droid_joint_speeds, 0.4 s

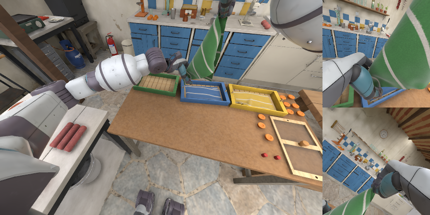R joints 114 34 -63 123 31 -107 63, 722 -65 490, 49 -18 -85, 87 -1 50, 0, tips 21 54 152, 33 64 155, 6 59 153. L joints 81 44 -61 113 49 -50 81, 732 -15 186, -1 -70 -72, -100 1 1, 41, tips 22 -26 153, 29 -94 155, 6 -81 155. Torso joints 450. Base. Head 15 54. Camera 201 19 596, 56 15 -81, 26 -97 0

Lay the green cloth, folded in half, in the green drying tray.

[0.00, 0.00, 0.00, 0.00, 0.00, 0.00, 0.00, 1.00, 0.000, 0.000, 0.000, 0.000, 0.000, 0.000, 0.000, 0.000, 0.000, 0.00, 0.00, 0.00, 0.00, 0.00, 0.00, 0.00, 0.79, 0.000, -0.014, 0.000, 0.000, 0.022, 0.000, 0.000, 0.020, 0.000, 0.000, 0.000, 0.000, 0.000, 0.00, 0.00]
